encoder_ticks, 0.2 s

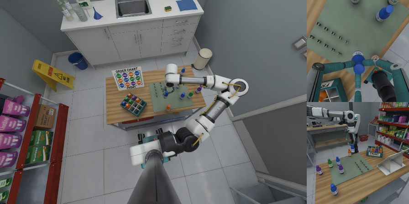R joints 125 60 -114 132 105 -84 -112, 446 -238 1022, -1 -1 -100, -100 0 1, 20, tips 0 -14 199, 16 9 199, -14 9 199. Torso joints 355. Base. Camera 62 -24 1854, 36 -8 -93, -24 -97 0
3468,2732,749,3553,3240,1095,771,20,0,-14,199,16,9,199,-14,9,199,355,0,0,2048

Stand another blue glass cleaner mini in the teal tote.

3460,2611,785,3532,3287,1127,858,5,0,-2,194,-1,-1,192,3,-1,192,355,0,0,2048
